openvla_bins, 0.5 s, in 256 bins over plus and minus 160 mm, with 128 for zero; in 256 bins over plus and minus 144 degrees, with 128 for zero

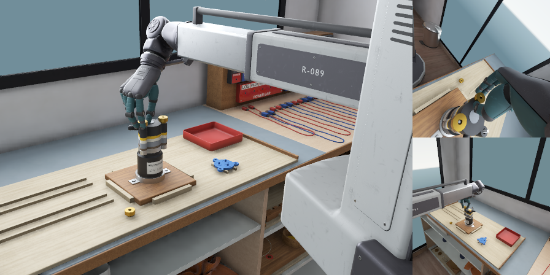R -155 -40 1066, -2 92 38, -50 32 -80, 19, tips 14 31 121, 24 63 123, 6 67 123, -8 29 66, -17 31 57. Base. Camera 572, 3 -92 -38

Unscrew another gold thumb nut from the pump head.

127 128 128 127 180 150 71 128 125 128 128 131 128 128 131 128 128 128 128 128 128 127 128 128 128
